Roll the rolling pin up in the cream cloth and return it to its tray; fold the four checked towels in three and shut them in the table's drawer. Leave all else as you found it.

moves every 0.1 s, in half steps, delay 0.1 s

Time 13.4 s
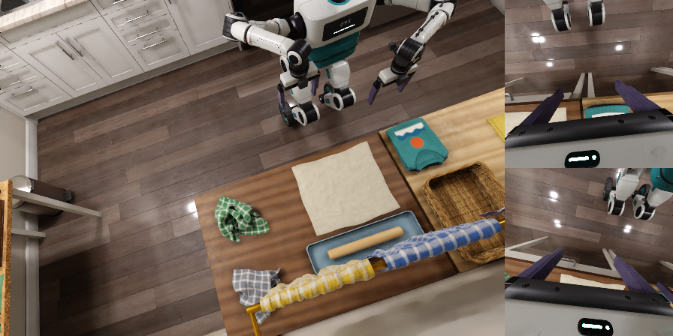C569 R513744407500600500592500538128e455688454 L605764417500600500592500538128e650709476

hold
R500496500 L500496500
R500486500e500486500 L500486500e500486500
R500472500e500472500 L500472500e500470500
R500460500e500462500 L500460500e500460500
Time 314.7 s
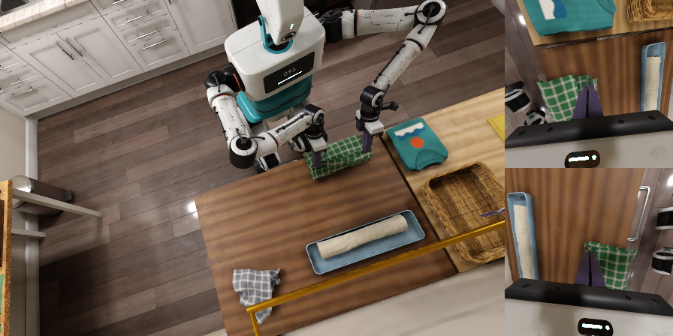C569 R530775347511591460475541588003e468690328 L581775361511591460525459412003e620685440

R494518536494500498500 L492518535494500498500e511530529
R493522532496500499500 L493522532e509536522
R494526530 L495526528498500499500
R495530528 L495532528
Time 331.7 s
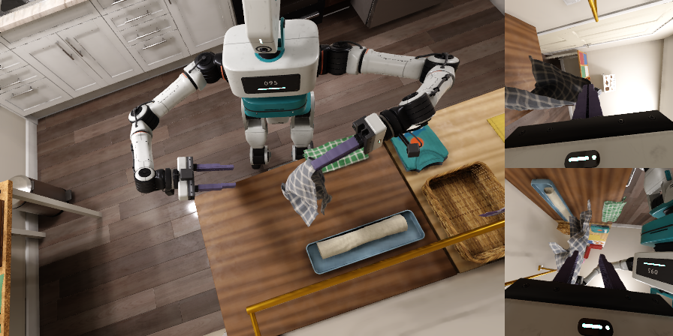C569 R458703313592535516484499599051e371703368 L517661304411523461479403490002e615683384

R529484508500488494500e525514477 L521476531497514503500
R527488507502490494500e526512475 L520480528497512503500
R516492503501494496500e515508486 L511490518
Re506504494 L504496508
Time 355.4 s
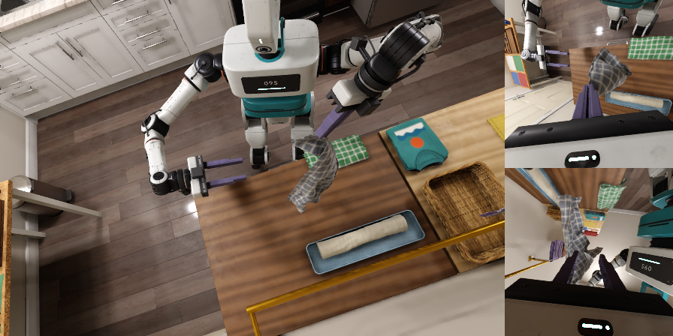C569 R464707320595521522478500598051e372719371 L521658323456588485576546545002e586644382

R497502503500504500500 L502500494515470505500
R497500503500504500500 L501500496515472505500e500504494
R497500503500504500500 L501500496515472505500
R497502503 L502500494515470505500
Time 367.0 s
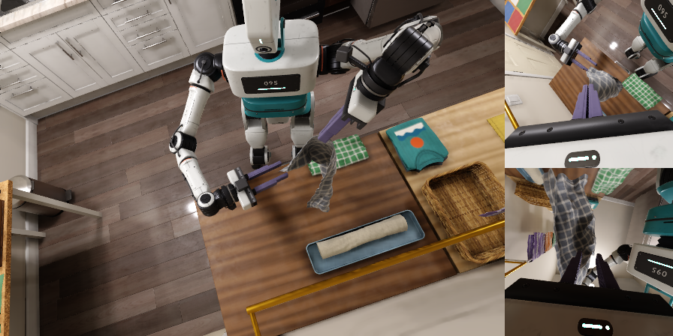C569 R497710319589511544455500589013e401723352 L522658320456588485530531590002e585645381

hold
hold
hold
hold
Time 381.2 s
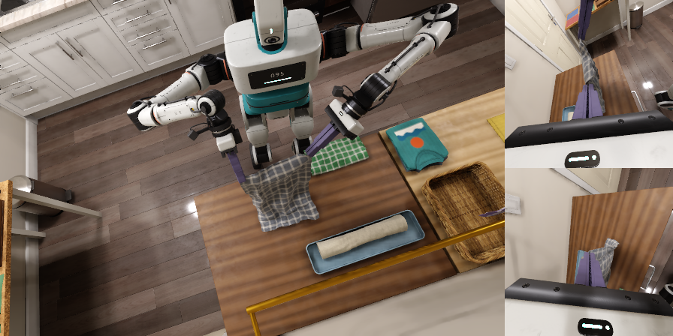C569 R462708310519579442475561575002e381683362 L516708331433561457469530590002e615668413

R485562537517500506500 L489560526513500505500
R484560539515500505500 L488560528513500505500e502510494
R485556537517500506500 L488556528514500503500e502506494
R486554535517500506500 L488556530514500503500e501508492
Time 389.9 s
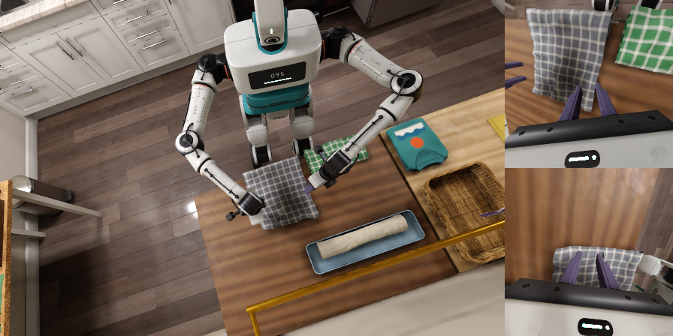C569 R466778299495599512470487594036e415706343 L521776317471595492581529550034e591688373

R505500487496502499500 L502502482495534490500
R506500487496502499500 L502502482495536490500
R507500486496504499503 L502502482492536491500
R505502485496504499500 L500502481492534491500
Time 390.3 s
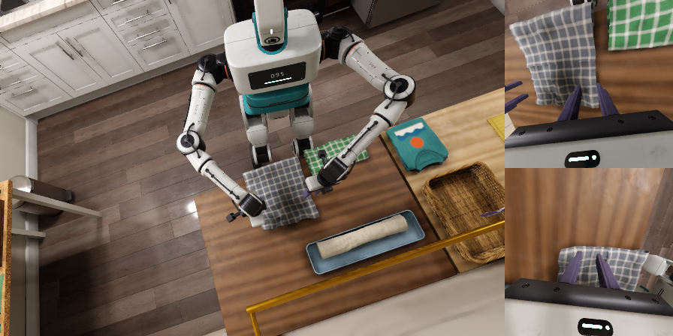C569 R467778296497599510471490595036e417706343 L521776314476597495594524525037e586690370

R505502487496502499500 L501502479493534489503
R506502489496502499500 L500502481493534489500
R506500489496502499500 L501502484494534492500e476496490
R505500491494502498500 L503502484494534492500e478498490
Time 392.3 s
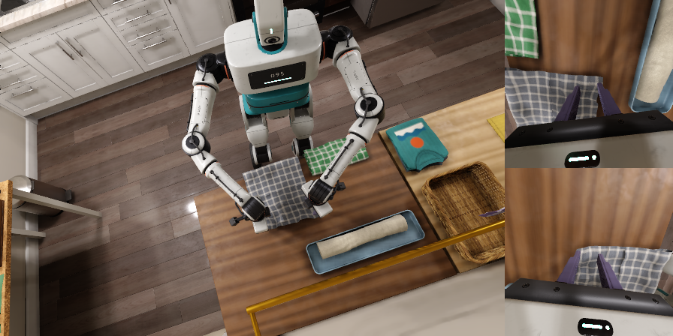C569 R471781288499600501475499597042e421708342 L522781301497600500543502410043e565698361

R501504496 L502506494499534496500
L501504496499520497500
hold
hold
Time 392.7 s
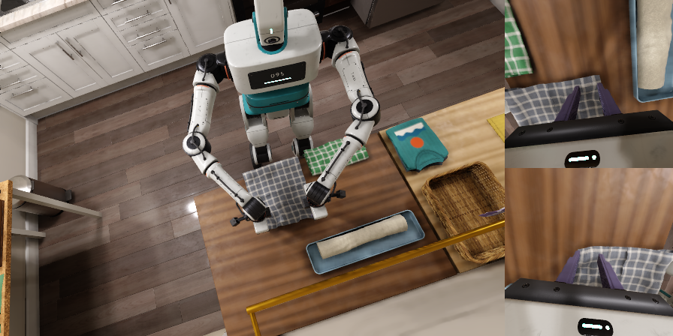C569 R472782287500600500475500597045e421708342 L523782300500600500525500403043e564699361

L500500500
hold
hold
R503532499 L499532497e489514496
R507562498 L499560496e480526495
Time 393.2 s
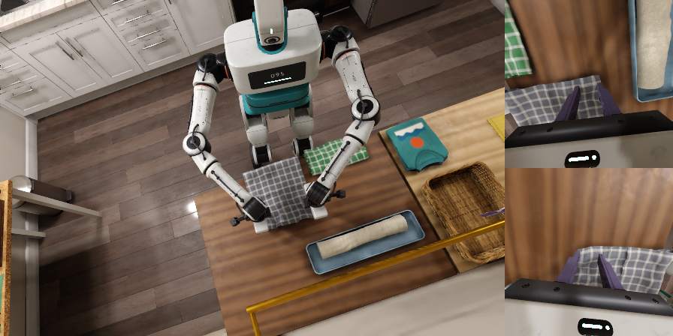C569 R472784287500600500475500597045e421709343 L523784299500600500526500403043e563700361

R507558498 L499558497e484528497
R503534497 L500534500e494522498
R500514500498500499497 L499516502
R500506500498500499490 L500504500498500499490
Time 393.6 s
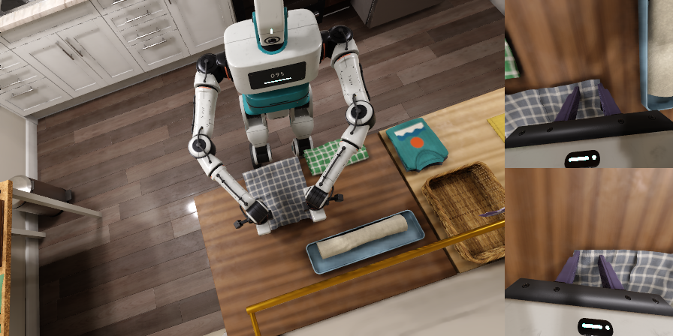C569 R473793287500600500475500597045e424713343 L523793299499600500526500403043e561705360

R499502502 L500502500500500500490
R497502501500500500490 L499502502500500500490
R497502503500500500490 L499502504500500500490
R498502506500500500492 L498502506500502500490
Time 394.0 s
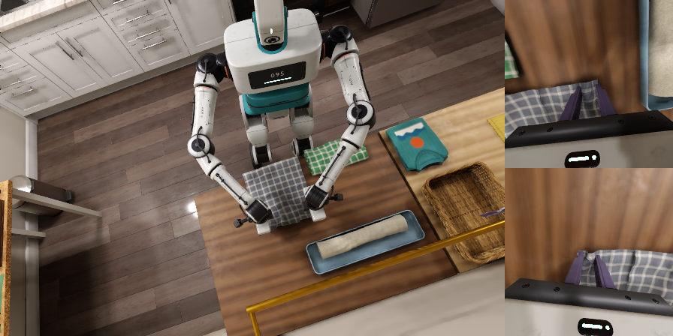C569 R472793288500600499475501597025e422714343 L522793299500600500526500403033e561705360

R498502506 L497502508500500500490
R498502506500500500492 L497502508500500500490
R497502508 L500502506
R497502508502500501497 L500502506500500500490
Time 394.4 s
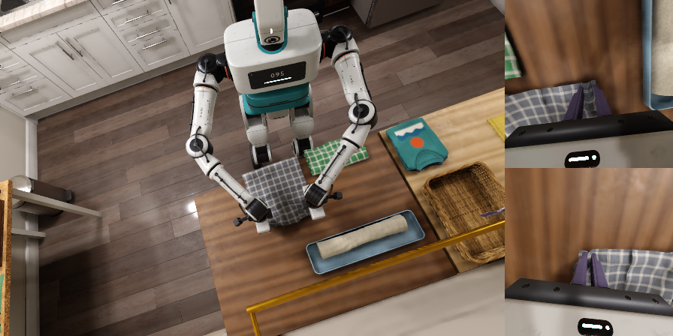C569 R472793289500600499475501597009e421714343 L522793301500600499525500403023e563704361

L498502506502500501490
R501502503500500500504 L499502502502500501494
R499502502
L500502500500500500497
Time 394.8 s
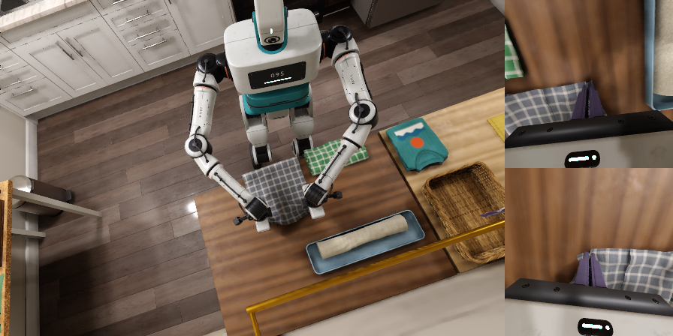C569 R472793290500600499475501597003e420714343 L522793302500600500525500403004e563704361

hold
R500502500500500500495
hold
hold
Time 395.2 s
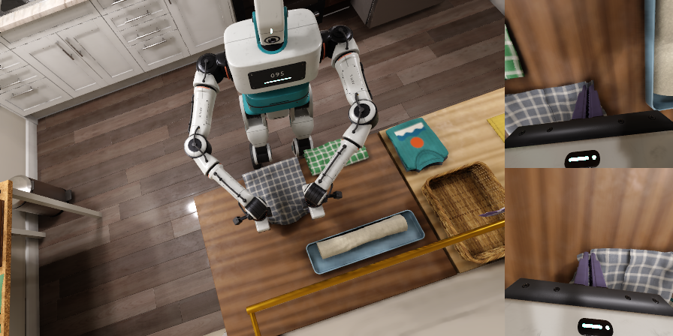C569 R472793290500600499475501597003e420714343 L522793302500600500525500403002e563704361

hold
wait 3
R500500500 L500500500498500499500
R499486504496498499500 L499486502494498498500
R498470506491498497500 L497468508491498497500
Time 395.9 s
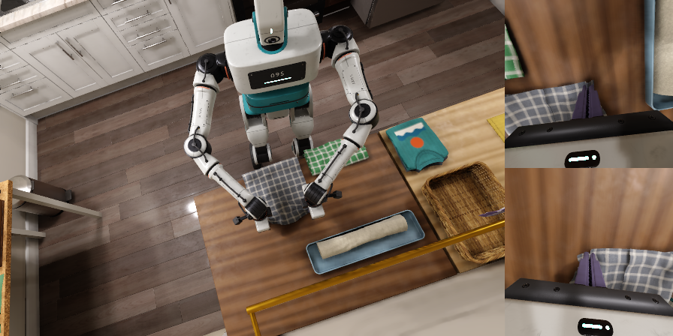C569 R472792290500600498474502597003e418713343 L522792302500600498526498403002e564703361

R496460511489496496500e453474507 L497460514489498496500
R492460516489496496500e453474507 L496462518489496496500
R492464518489498496500e452478511 L495464520490496499500
R493468521489498496500 L494464523490498499500
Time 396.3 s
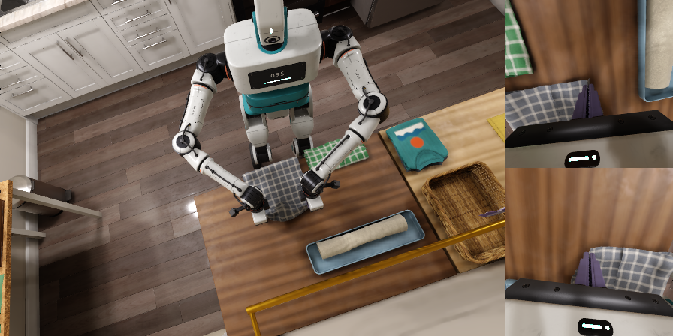C569 R470784293503599489473511595003e408708345 L521784305503599489528489405002e570694363

R491466526488498498500 L492464529489498496500
R488466534486498497500 L490466537487498495500e513450513
R484466539487500495500 L488464542485500495500e512450515
R483468545487500495500 L485466550487500495500e510456514
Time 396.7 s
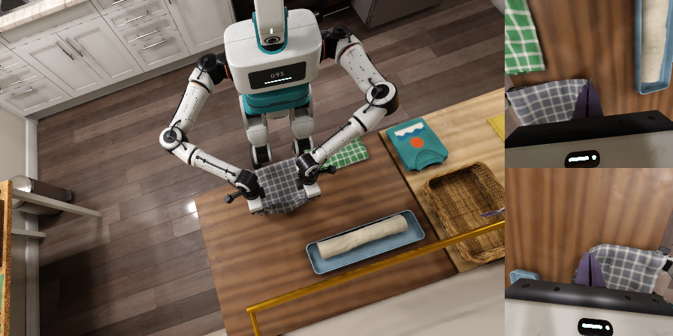C569 R468776300506598479472522593003e397705349 L519776313506598479528478406002e574684366

R484476547487500495500 L484474552487500495500
R484484547487500495500 L484482552487500495500
R484494547489500496500 L484492552489500496500
R484502547491500497500 L484502552491500497500
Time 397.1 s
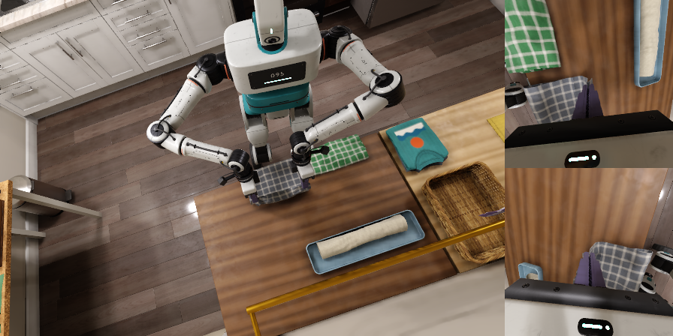C569 R464772311510594469473533591003e386704355 L515772324509595469527468409002e574677368

R482508547490500499500 L484508552491500497500
R482510547490500499500 L484510552491500497500
R485512544491500497500 L486512548491500497500e474492495
R486514540492500497500 L488516542491500497500e468494493
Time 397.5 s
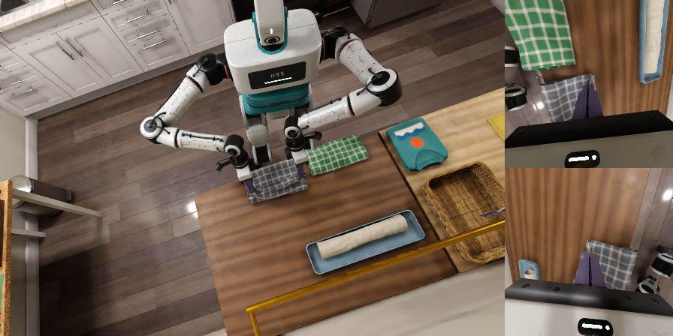C569 R460774321511592461474540588003e379706361 L512774336511592462526461412002e570676367

R488520536496500499500 L489520538
R490524530498500499500 L490524535498500499500
R491528526 L490530530
R492532525e493508508 L490534528
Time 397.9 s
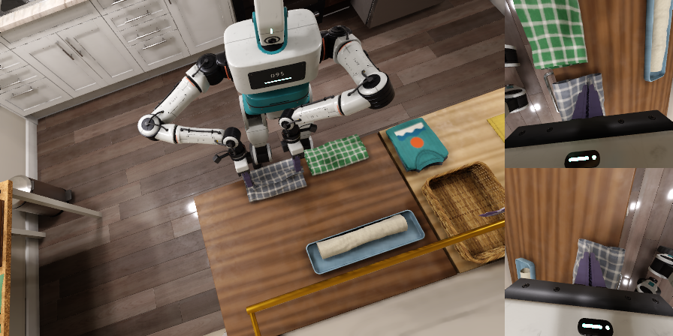C569 R458779328512591459474542587003e376709364 L509779343512591460526458413002e565678365

R493538521 L492540525
R494538517 L494540519
R496526511 L496526511
hold
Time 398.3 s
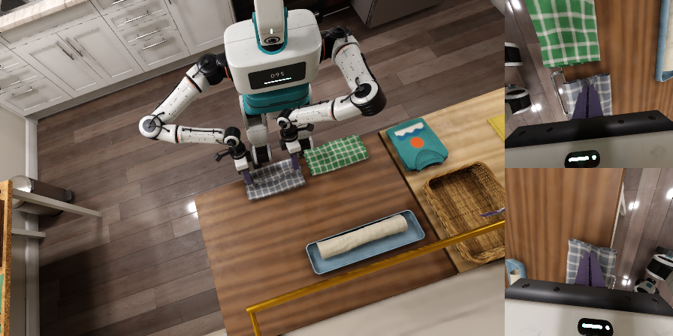C569 R456786331512591459474542587003e375711366 L508786347512591460526458413002e561683363

hold
hold
hold
R499502504508500503511 L499502504506500502511
R497504509513500505524 L497504509513500505524
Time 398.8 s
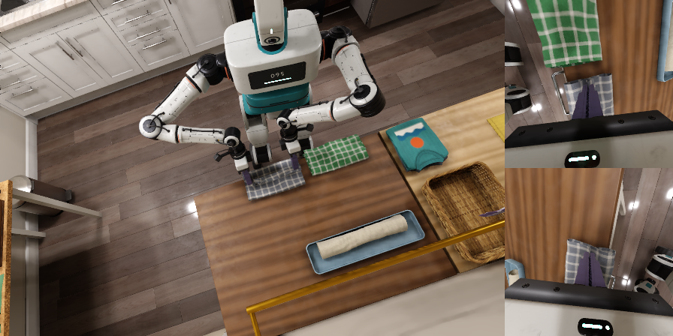C569 R456787332511592462474540588003e375711365 L508787348511591461526460412002e562683363

R496506511517500506500 L497506514518500504500
R495506513520500505519 L497506514520500505521
R495510515523500506500 L495510515523500508500
R495512515525500508506 L494514517526500509506e527514503
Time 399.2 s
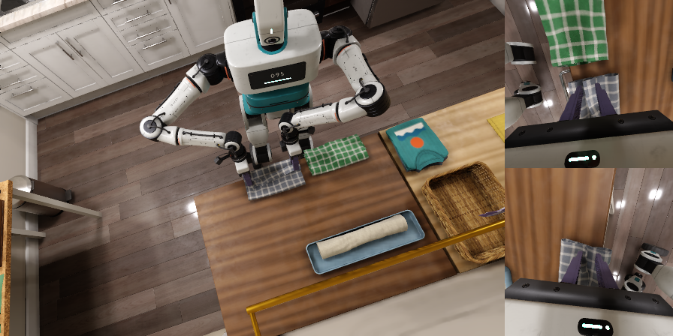C569 R455788335507597476473526593032e377710363 L507788351507597475527474407032e567685363

R494512517526500509500 L492514516529500508500e518512502
R494512519527500507500 L492510518527500507500e516514501
R492508518520500505500 L493506521517500506500e515516501
R492502518509500503500 L495504521508500503500e504508499
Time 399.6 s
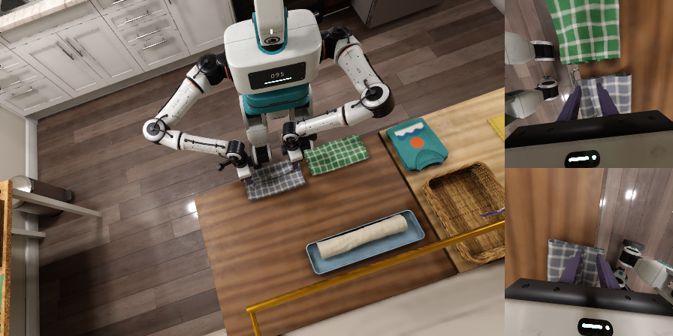C569 R454791338502600493471507596038e380709360 L505790355502600493528493404038e570688364

R489500526504500501500 L493502525504500501500
R488502530502500501500 L490502528504500501500
R488502530504500501500 L489500532504500501500
R488502530 L489500532504500501500
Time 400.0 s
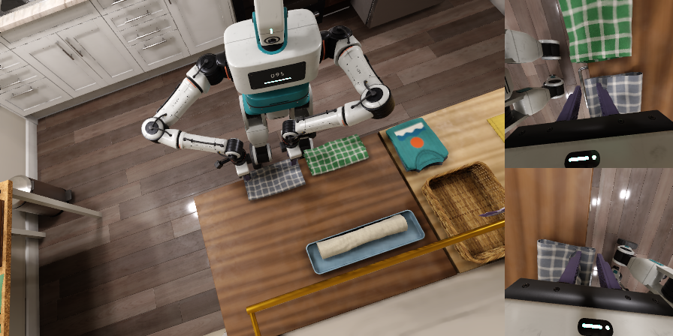C569 R451791344501600496471504596038e378710362 L503791361501600496528496404038e570689363

R488502530504500501500 L490502530504500501500
R488502530504500501500 L490502528504500501500
R492500525504500501500 L492500523504500501500
R494498519504500501500 L494496519
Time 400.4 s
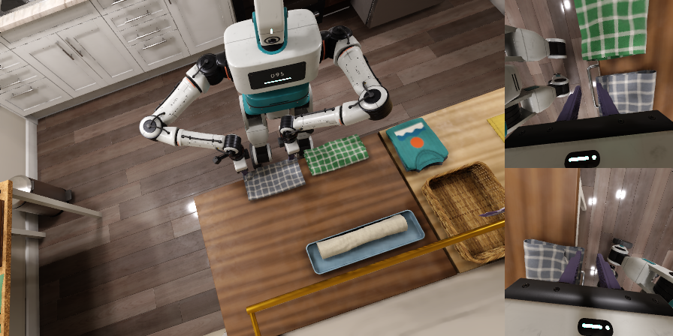C569 R449791350500600498471502596038e376710364 L501791367500600499528499404038e568690363

R495484513 L495484513502500501500
R497466508e495480502 L497466509
R499446504e495472502 L500446506
R499436504e492470504 L500438506
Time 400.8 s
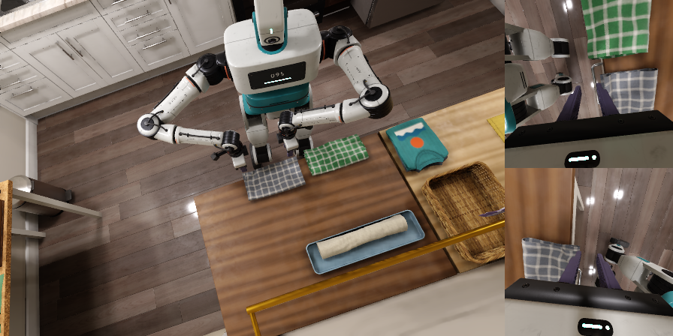C569 R448784352500600499471501596038e375706365 L501784369500600500528500404038e569685364

R499458504 L499458502
R499486502
L500498500
hold
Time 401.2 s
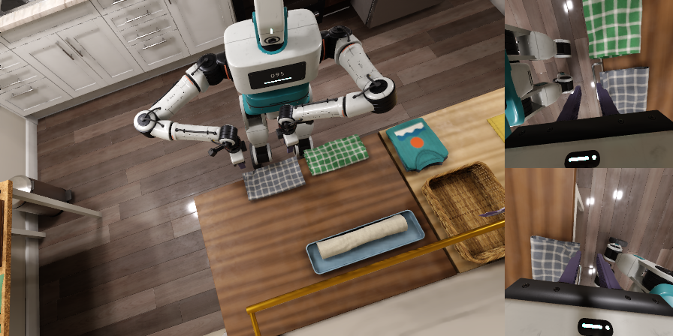C569 R448778353500600499471501596038e374704365 L501778370500600500528500404038e570682365

B499500500
B492500504
R500500500 B479500512
B464499521
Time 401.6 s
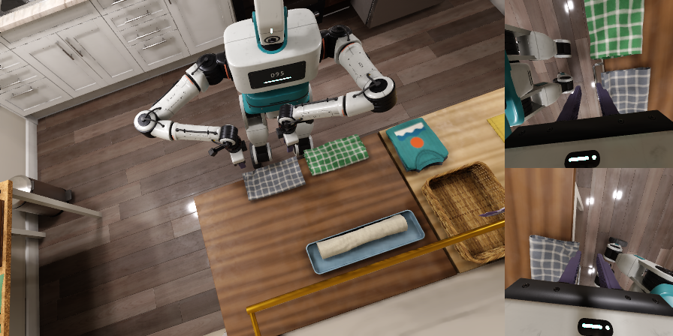C569 R449779356500600500470500595038e375704367 L501779373500600500530500405038e571682370

B452499527
B444499531
B441498533
B444498532
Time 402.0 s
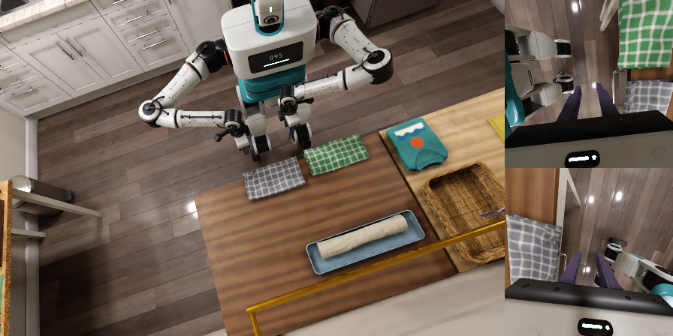C569 R452778376500600500461500592038e378704380 L503778398500600500538500408038e573682400

B451498528
B461499522
B474500515
B489500507
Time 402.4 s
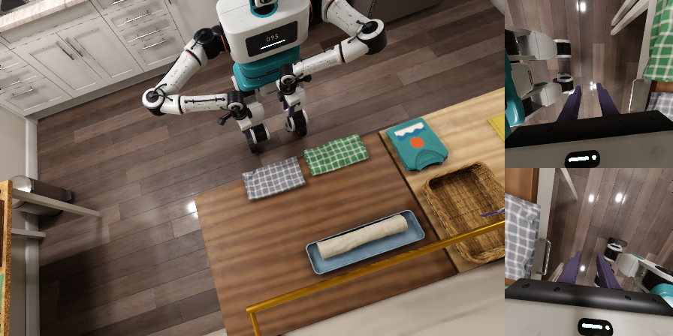C569 R453778391500600499455501589038e379704390 L502778417500600499545499411038e572682424

hold
hold
hold
L499500502
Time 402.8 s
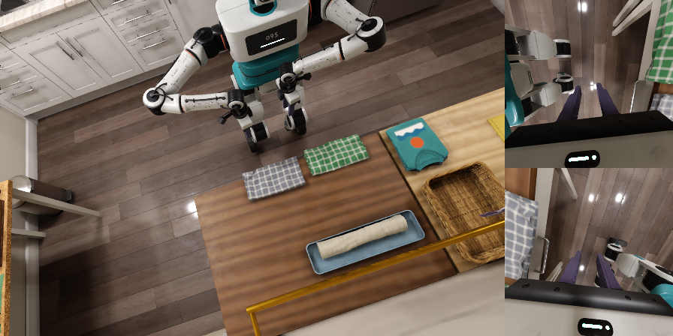C569 R454779391500600500455500589038e379704390 L502778417500600500545500411038e572682424

hold
hold
R514504477491500495500 L521490488496504499500
R528508457482498490500 L544478477491508497500
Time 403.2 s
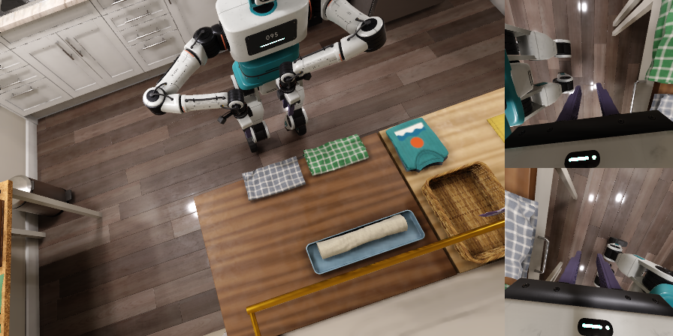C569 R455779389502600497455503589038e379704390 L504778416500600499544499410038e573682425

R534512450479498488500 L554476472489510494500
R533514452477498488500 L553478474489510494500
R532518456477498488500 L551480475489508494500
R530520462477498488503 L550484477491508495500
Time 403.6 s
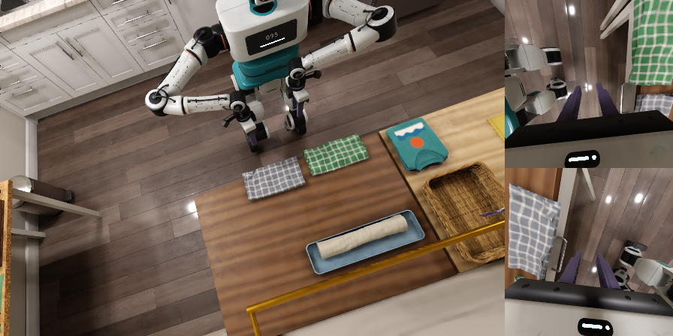C569 R462782379510598481454522586038e380707389 L515773410503599490537490408038e581678432

R530522468477498488500 L553490476491510495500
R528524474477498488500 L555494476489510494500
R529526478477496488500 L554496478487504495500e533488534
R529530483475494485500 L554498478487500495500e533492534
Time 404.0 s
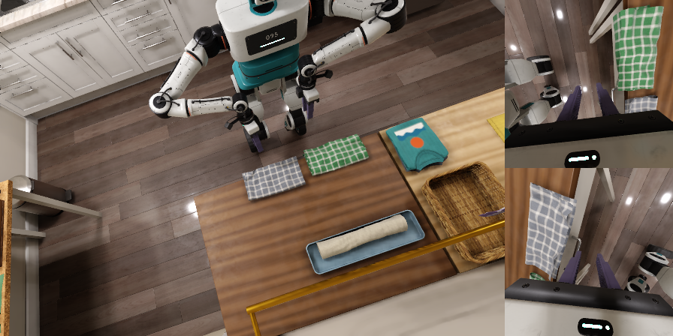C569 R468787373519592465456540580041e382712389 L527771405506598482531481407038e589676439

R530536485474494483500 L556500479487500495500e533500534
R530542487474494483500 L558500480487500495500
R529544489474494483500e505544510 L557500482487500495500
R527544490474494485500e507546511 L555500483487500494500
